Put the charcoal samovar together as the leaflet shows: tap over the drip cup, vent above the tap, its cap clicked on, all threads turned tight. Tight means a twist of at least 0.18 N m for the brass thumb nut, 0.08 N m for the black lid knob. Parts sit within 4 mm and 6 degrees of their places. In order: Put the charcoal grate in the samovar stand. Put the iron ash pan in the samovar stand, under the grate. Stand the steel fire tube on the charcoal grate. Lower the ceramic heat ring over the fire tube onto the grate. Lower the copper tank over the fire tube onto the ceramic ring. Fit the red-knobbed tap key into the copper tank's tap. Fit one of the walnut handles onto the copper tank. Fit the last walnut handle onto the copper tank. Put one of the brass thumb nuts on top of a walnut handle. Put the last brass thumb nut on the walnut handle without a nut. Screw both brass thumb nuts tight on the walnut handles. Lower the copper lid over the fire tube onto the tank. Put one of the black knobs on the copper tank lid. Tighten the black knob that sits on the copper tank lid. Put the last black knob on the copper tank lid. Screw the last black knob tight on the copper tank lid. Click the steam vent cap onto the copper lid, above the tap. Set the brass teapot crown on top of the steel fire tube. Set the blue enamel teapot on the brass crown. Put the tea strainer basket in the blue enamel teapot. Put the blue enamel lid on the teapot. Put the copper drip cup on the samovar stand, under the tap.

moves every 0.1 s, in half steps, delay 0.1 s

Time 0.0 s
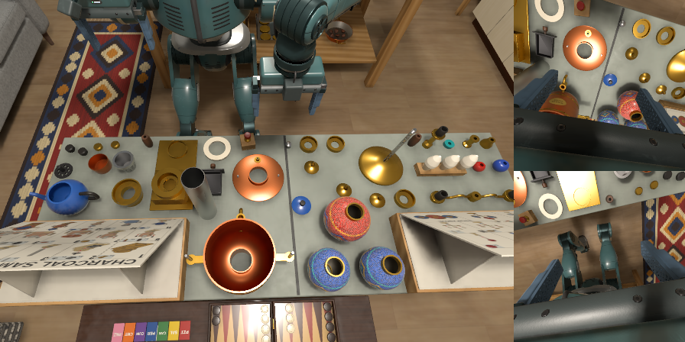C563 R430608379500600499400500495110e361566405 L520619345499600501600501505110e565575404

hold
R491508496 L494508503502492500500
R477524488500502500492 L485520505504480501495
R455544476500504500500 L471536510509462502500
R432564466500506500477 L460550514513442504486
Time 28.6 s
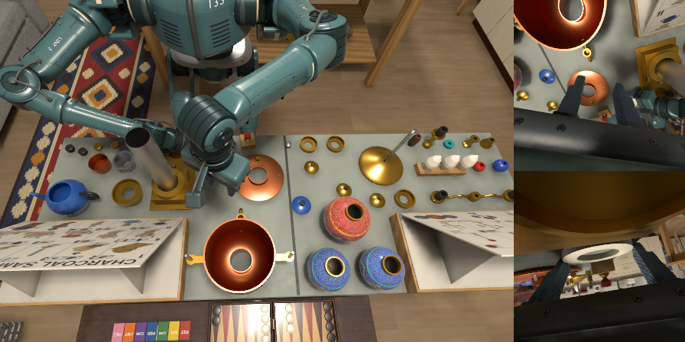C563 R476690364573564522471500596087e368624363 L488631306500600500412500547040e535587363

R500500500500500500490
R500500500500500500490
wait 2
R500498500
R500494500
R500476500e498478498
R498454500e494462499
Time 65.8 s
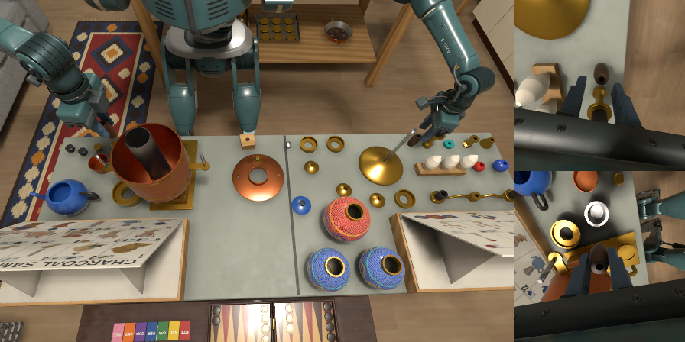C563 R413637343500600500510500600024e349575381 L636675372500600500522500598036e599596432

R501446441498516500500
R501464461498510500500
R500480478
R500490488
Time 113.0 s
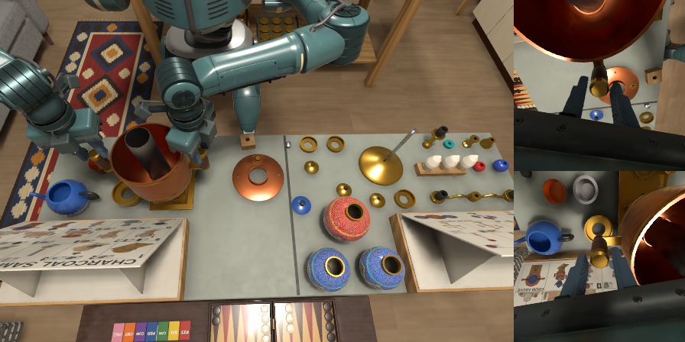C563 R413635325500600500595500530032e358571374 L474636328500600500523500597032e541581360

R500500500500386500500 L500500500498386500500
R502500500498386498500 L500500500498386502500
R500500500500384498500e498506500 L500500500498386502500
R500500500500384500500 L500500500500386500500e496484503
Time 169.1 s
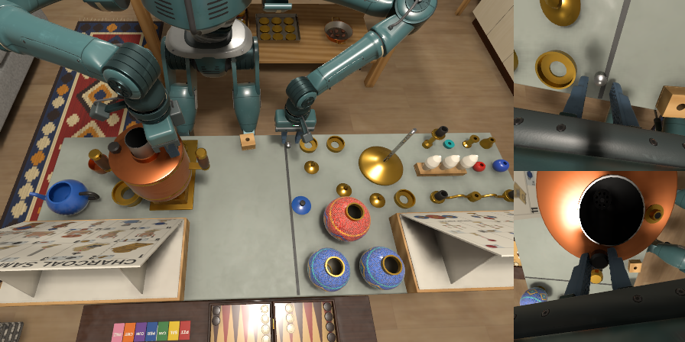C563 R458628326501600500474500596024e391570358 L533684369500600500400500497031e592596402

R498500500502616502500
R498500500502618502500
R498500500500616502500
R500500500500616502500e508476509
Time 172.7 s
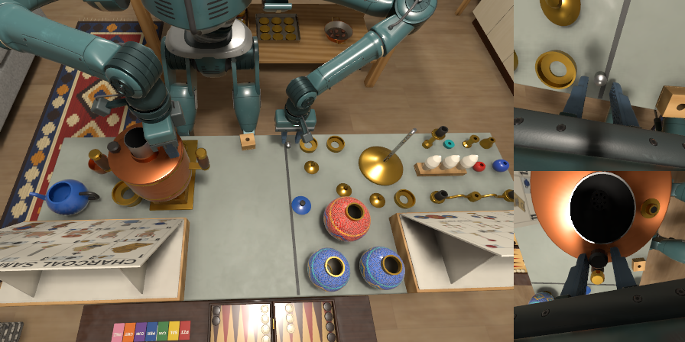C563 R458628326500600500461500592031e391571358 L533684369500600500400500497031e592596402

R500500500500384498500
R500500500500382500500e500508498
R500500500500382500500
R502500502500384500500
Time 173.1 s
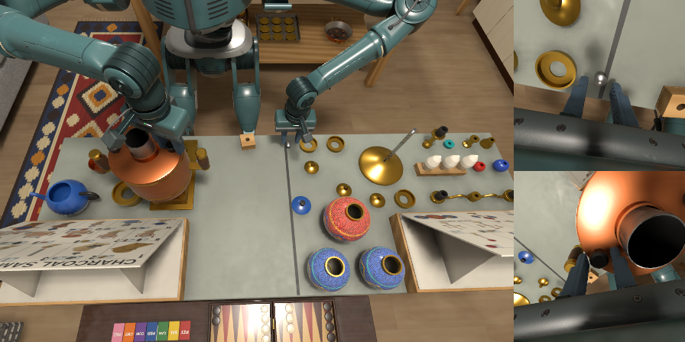C563 R458628326500600500404500526031e390575357 L533684369500600500400500497031e591596402

R500500500500390500500
R500500500500402500489
R500500500500440500500
hold
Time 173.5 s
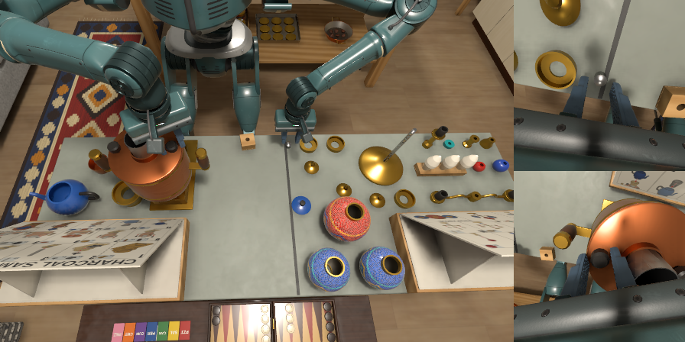C563 R458628326500600500415500447030e390578356 L533684369500600500400500497031e592596402

hold
hold
R500500500500500500495
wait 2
R502500500500550500500
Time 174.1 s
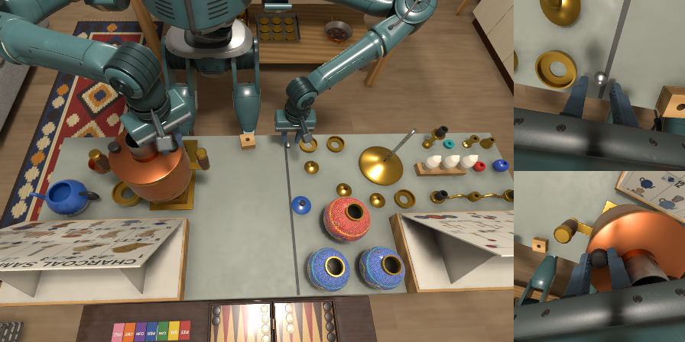C563 R458628326500600500420500440024e390578356 L533684369500600500400500497031e591596402

R502500500500600500500e501484504
R500500500500616500500
R500500500500616502500
R500502500500618502500
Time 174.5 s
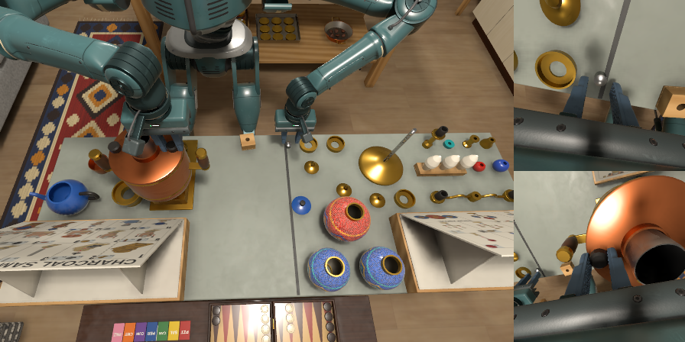C563 R458628326500600500400500506024e390576356 L533684369500600500400500497031e592597402

R500502500500618500500
R498502500500618502500e501484504
R498502500500616502500
R498502500500616500500
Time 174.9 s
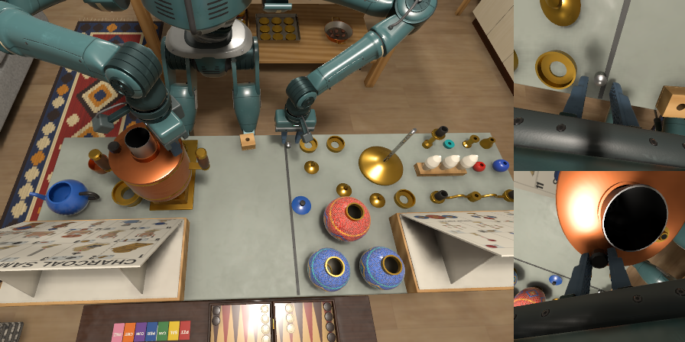C563 R458628326500600500442500582024e390573357 L533684369500600500400500497031e592596402

R498502502500618502500e503480506
R498502502502618502500
R500502500502618500500
R500502500500618500500
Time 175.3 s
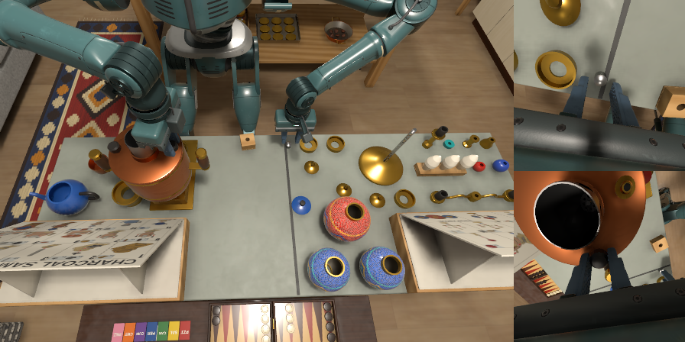C563 R458628326500600500528500596024e391569358 L533684369500600500400500497031e591596402

R500502500500618502500
R500502500502618502500e508476509
R500502502500618502500
R500502502500618502500
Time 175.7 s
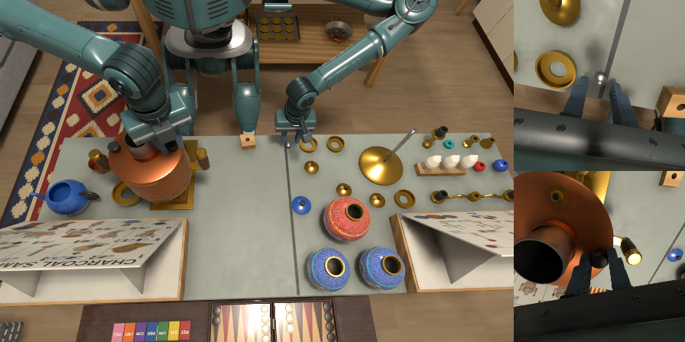C563 R458628326500600500593500538024e392565359 L533684369500600500400500497031e591596402

R500502500500618500500
R498502500500616502500
R500502500500616502500
R500502500500618502500e514472512
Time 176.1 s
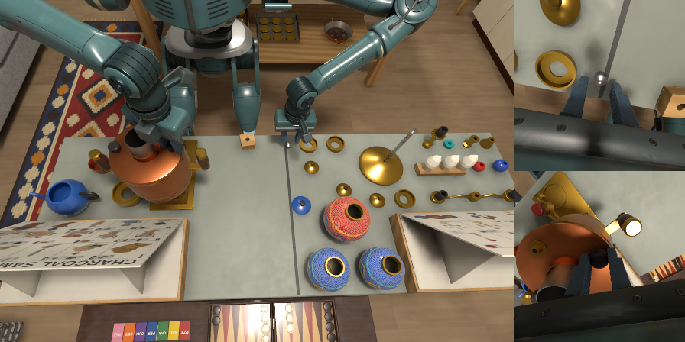C563 R458628326500600500587500452024e394560361 L533684369500600500400500497031e591596402

R500502500500616502500
R500502500500612502500
R500502500500600500510
R500502500500560500507
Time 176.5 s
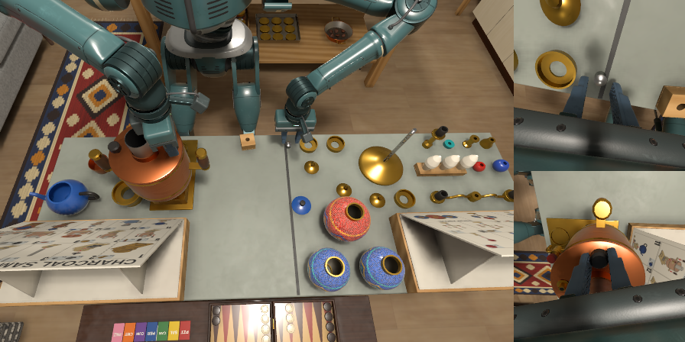C563 R458628327500600500520500402024e396554364 L533684369500600500400500497031e591596402

R500500498500520500500
R500498498
R500498500500492500500
R500500500500450500500
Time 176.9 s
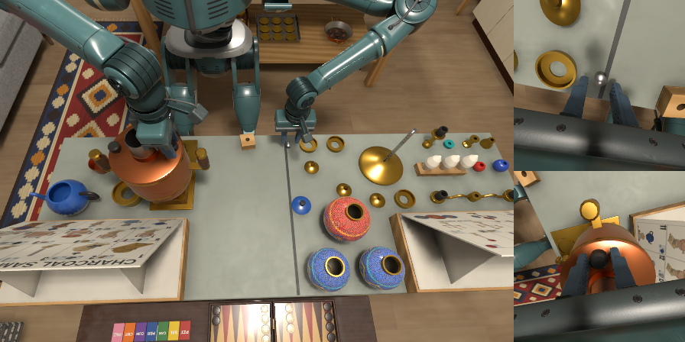C563 R458628326500600500503500400031e397553365 L533684369500600500400500497031e591596402

R500500500500406500500
R500500500500386500500
R500500500500382500500
R500500500500382500500e490520492
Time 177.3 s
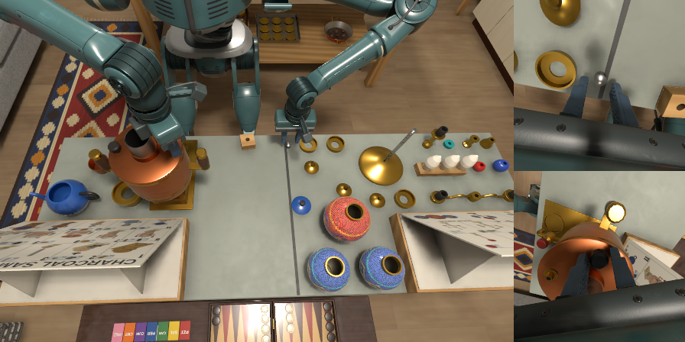C563 R458628326500600500567500426031e395557363 L533684369500600500400500497031e591596402

R500500500500384500500
R500500502500382500500
R502500500500382498500
R500500500500384498500
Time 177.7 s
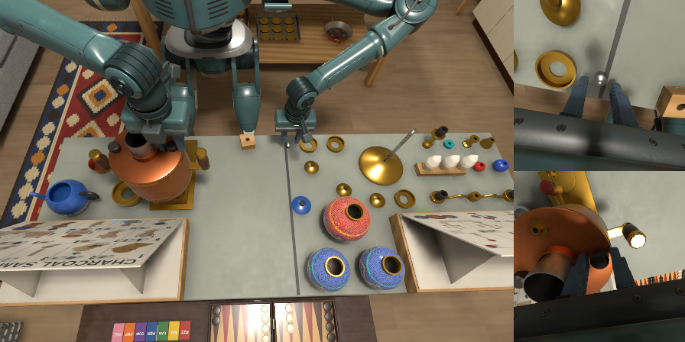C563 R458628327500600500600500506031e393562360 L533684369500600500400500497031e591596402

R500500500500384500500e495518495
R502500500500382500500
R502500500500382500500
R500500500500382498500
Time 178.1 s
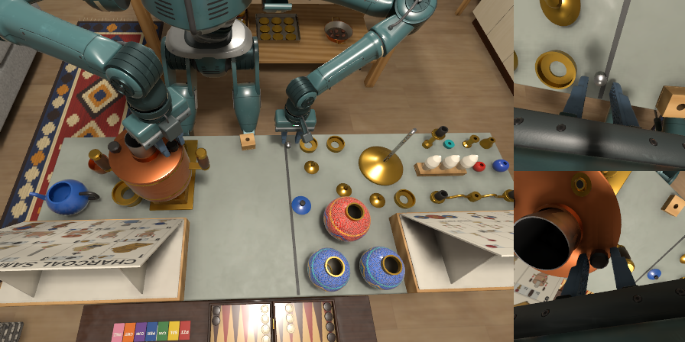C563 R458628326500600500558500582031e392567359 L533684369500600500400500497031e592597402

R498500500500382498500e495514495
R500500502500384500500
R500500500500382500500
R500502500500382500500
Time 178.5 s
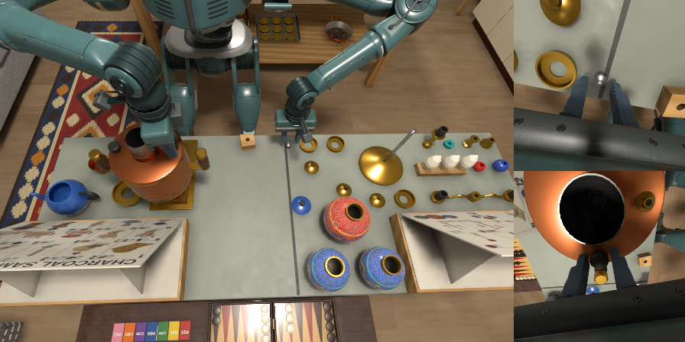C563 R458628327500600500472500596031e391570358 L533684369500600500400500497031e591596402

R500500500500384500500e501514496
R500500502500384500500
R502500500500382498500
R500500498500382500500e500510498
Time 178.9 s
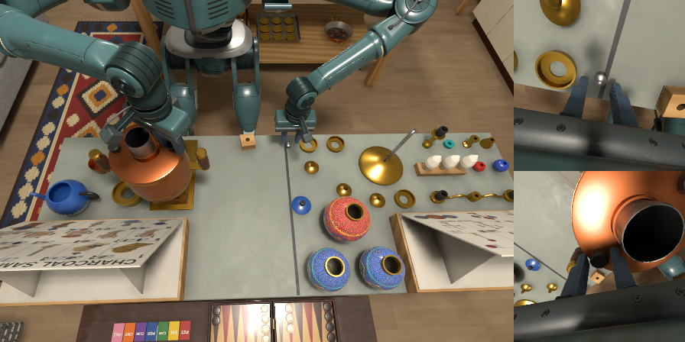C563 R458628327500600500408500538031e390574357 L533684369500600500400500497031e591596402

R500500500500384500500
R500500500500386500500
R500500500500394500489
R500500500500436500500
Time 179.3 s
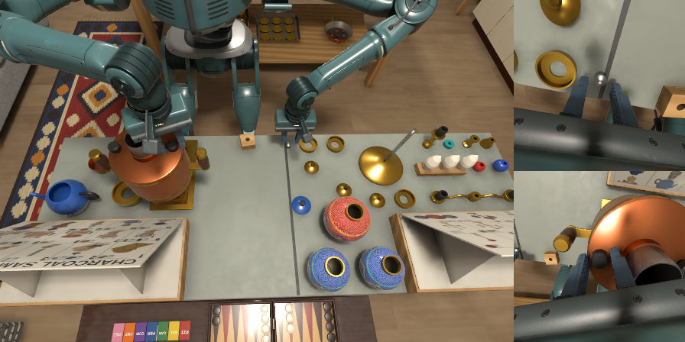C563 R458628326500600500411500454031e390577356 L533684369500600500400500497031e592596402

R500500500500478500500
hold
hold
R500500500500500500494
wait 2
R500500500500550500500e500488502
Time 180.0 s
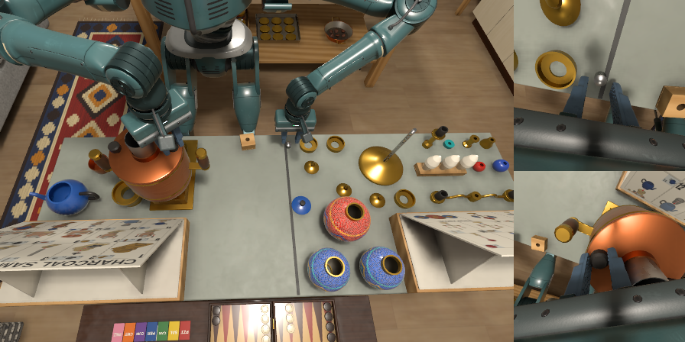C563 R458628326500600500422500437024e390578356 L533684369500600500400500497031e592596402

R500500500500600500500
R500500500500616500500
R500500502500618502500
R500500502500618502500
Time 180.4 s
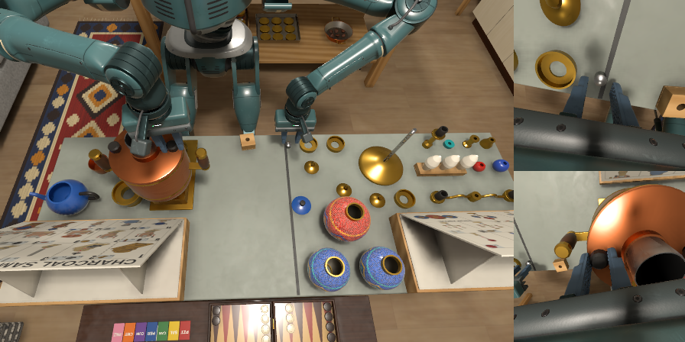C563 R458628326500600500400500492024e390576356 L533684369500600500400500497031e591596402

R500500500500616500500e501484504
R500500500500618500500
R500502500500618502500
R500502500502618500500
